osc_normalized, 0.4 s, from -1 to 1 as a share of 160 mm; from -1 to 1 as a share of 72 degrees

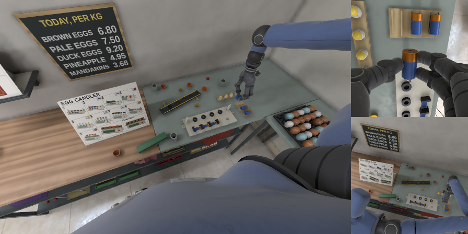R 606 -601 133, -17 -2 -99, -98 -5 17, 18, tips 0 -20 175, 15 20 178, -15 20 178. Base. Head -14 56. Camera 124 -27 788, 54 -13 -83, -25 -97 -1

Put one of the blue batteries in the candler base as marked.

[-0.174, 0.540, -0.005, -0.001, 0.000, 0.007, 0.96, 0.000, 0.000, 0.000, 0.000, 0.000, 0.000, 0.000, 0.000, 0.000, 0.000, 0.000, 0.000, 0.000, 0.000]
